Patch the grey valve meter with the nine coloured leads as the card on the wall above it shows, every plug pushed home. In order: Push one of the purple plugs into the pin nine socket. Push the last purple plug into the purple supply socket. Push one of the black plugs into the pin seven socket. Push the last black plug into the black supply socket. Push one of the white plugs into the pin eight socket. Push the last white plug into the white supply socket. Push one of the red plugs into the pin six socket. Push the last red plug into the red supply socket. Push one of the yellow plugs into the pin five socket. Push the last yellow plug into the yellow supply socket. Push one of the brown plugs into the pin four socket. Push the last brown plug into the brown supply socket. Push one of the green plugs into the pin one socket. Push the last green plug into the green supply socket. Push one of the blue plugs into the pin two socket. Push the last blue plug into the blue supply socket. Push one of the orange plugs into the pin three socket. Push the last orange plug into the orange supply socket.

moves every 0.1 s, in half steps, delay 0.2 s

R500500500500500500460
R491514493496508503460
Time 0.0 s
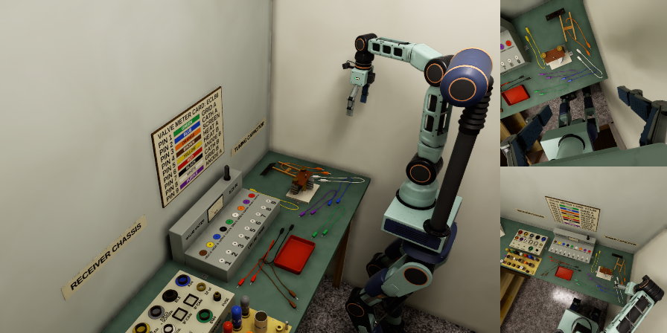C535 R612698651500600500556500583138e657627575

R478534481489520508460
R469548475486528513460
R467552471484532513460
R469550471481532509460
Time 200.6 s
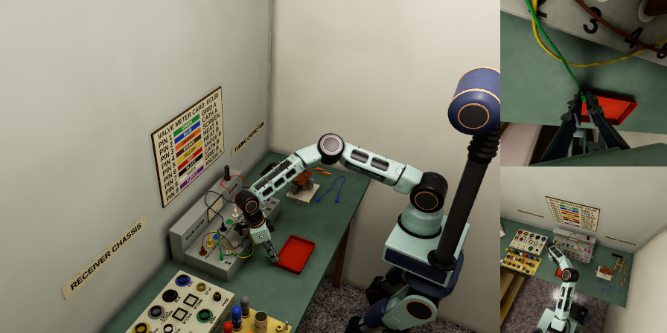C535 R522793531535594502494500600010e571697566

R500476500504500501500
R500448500509500507500
R502426498517502515500e522432498
R504418497524504520500e527422491
R500412500526504524500
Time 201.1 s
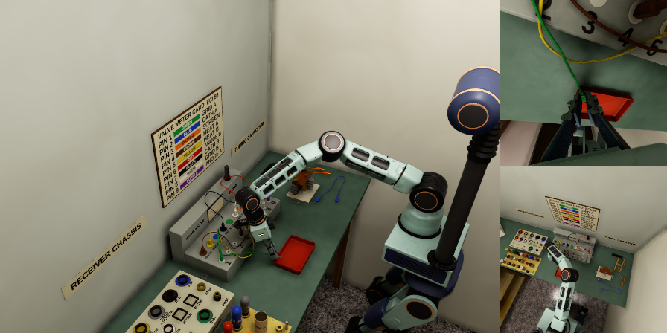C535 R522786531531595507494495600010e573688566

R495408505527502526500
R490410512527502526500
R481412520525502526500e537432477
R469412530522500531500e540438485
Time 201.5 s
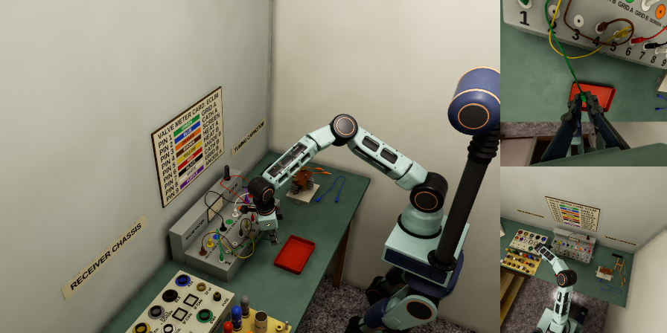C535 R521766532514596525499475597010e581669561

R459422542520498531500e541448491
R445432554516496534500e540456499
R436448564512496536500e536468510
R430464573507496537500e534476522
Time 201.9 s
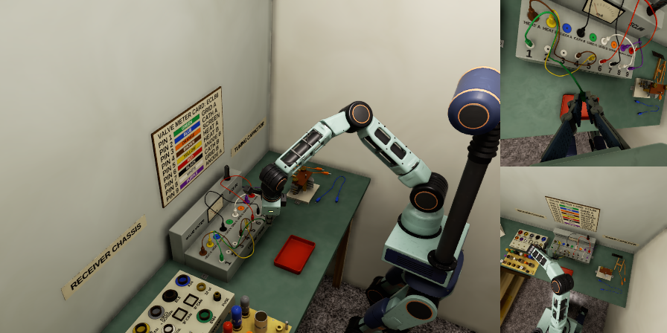C535 R514748539492591540506461592010e590658559

R424476576503496538500e531484529
R424486576497496539500e529492536
R426494574492496538500e525498540
R431510571488496537500e520508545
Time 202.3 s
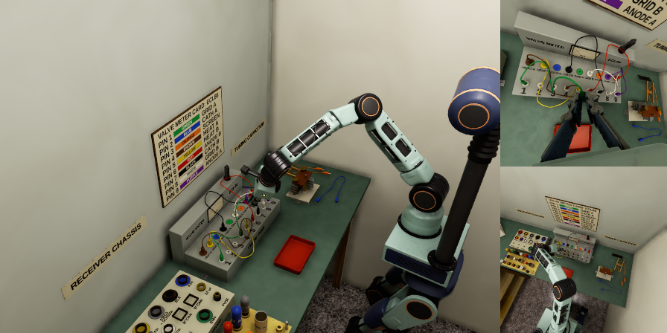C535 R499741555467584543515459590010e596654564

R436528564486498537500e514516544
R453556545484498537500e507522541
R474578525482498536500e501530542
R490590512480500534500e496542549
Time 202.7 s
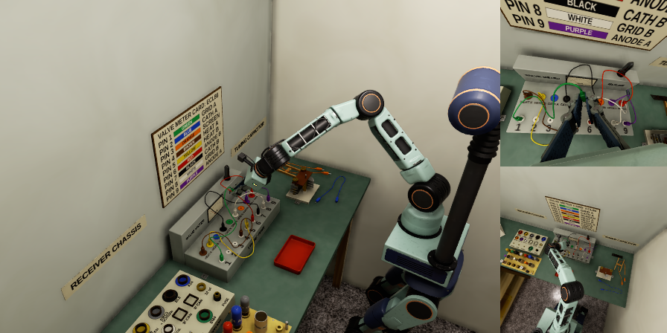C535 R484744569445575536523472593010e599658573

R497594507479500530500e493566566
R500590502479500528500
R500578500482500525500
R500558498489500516500
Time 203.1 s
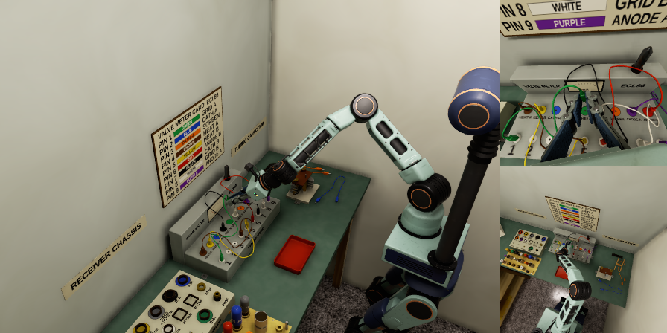C535 R482763572428564526527491596010e598671586

R500538498
R500518498
R500508500
hold
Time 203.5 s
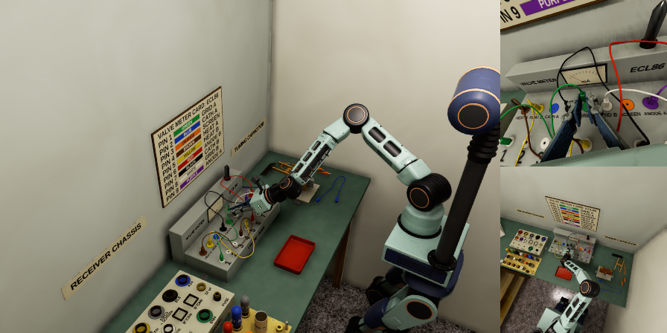C535 R482774572422559522528500596010e597682594

hold
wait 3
R502508500
R504516499
R502518500
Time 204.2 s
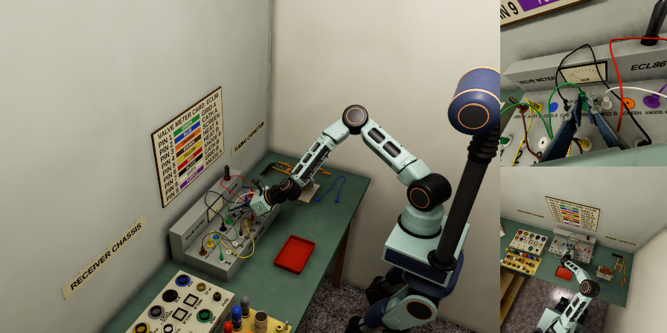C535 R482775572422559522528500596010e597682594

R500514502
R500512500
R500512500
R500512500
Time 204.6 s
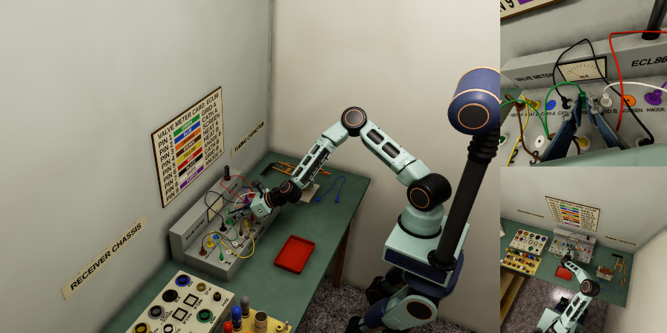C535 R483779572422559522528500596010e596685595

hold
R500506500
hold
hold
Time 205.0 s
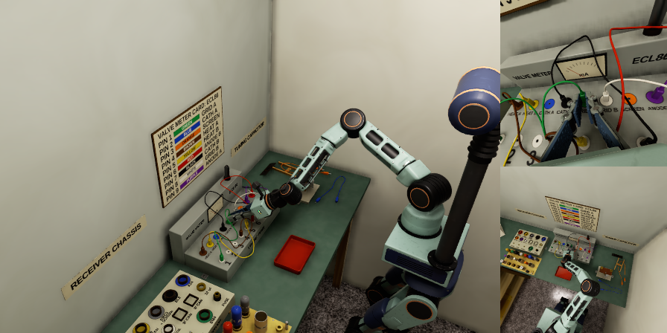C535 R483780572422558522528500596010e596686595

hold
R500512500
R500520500
R500526500500500502500
R500532500
R500528502498500500500
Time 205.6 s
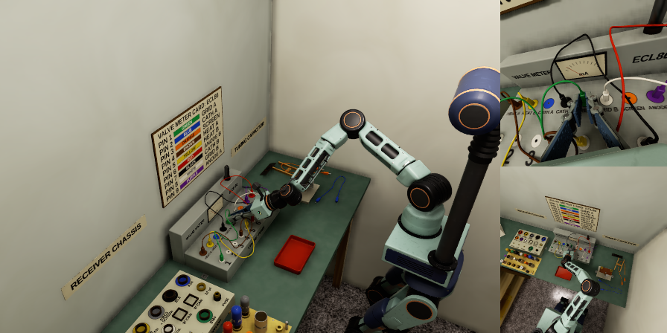C535 R483781572421558523528500596010e595689596

R500526502497500496500
R498526502496500490500
R496526503496500487500
R496526503495500485500
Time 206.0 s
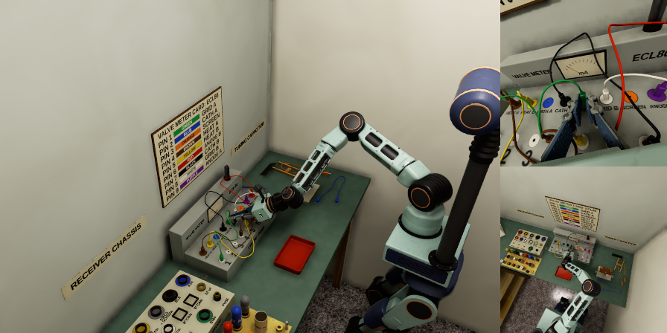C535 R483782572420555523527500596010e596691597

R496524501496500487500
R498516500497500494500
R502508500500500502500
R502502500500500502500
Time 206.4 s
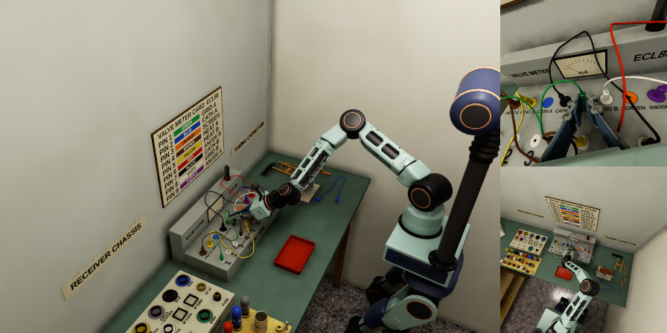C535 R482782572423561522527500596010e595687594

R500498500
R500498500500500500500
hold
hold
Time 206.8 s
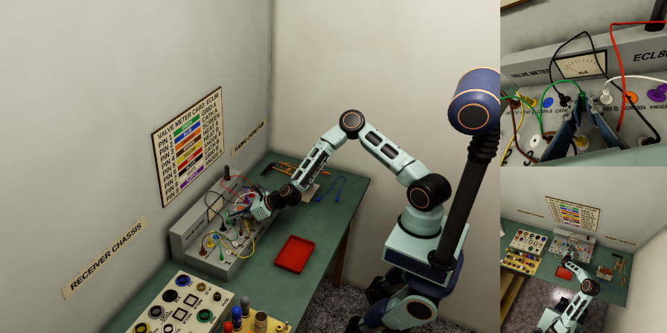C535 R483782572422559522527500596010e595688595

R500498500500500500512
hold
hold
hold
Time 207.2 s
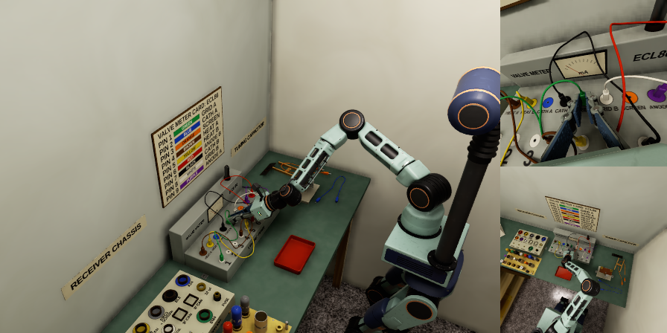C535 R483782572422559522527500596013e596688595

R502496500
R511476496
R525452494498500498500e523446492
R540430497494502491500
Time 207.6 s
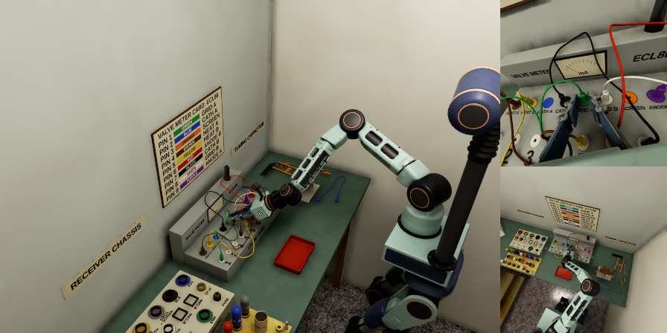C535 R483781572422559522527500596023e597686595

R553420503489506484500
R565426513486508478500
R576438527483508474500
R584452538483510474500
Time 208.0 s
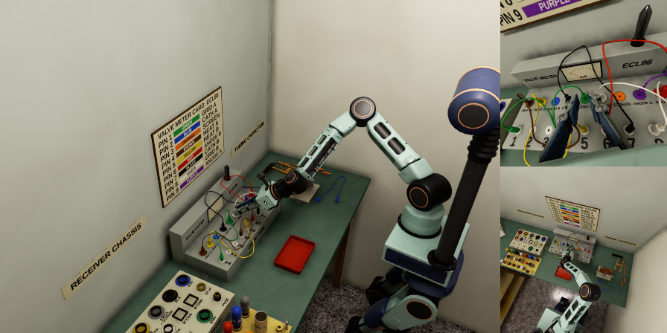C535 R491768571426564521529503596023e604670592

R587464546483514474500e569424455
R586478552483516474500e567458488
R585486556481516475500e567490523
R588496562481518473500e566508543
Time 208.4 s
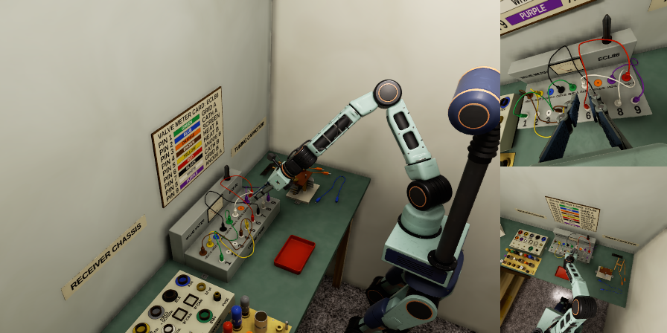C535 R510756580442580517539509592023e622648581

R588500564481518475500e563518546
R588504564479520475500e561520544
R588504564479522475500e554522539
R588504564479522475500e549522534
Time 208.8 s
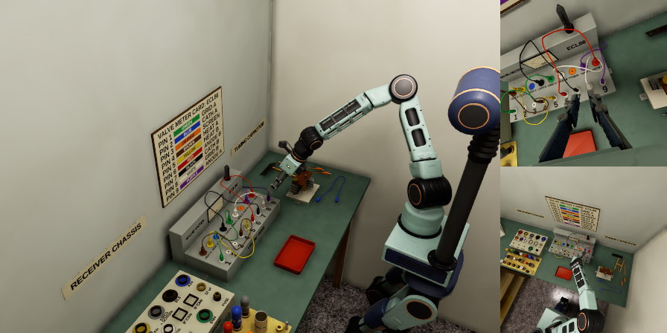C535 R529755592459590512553513584023e636650589

R588506564480522477500e546524531
R587506566478522479500e544524529
R587506566478524479500e539526528
R586506564478522477500
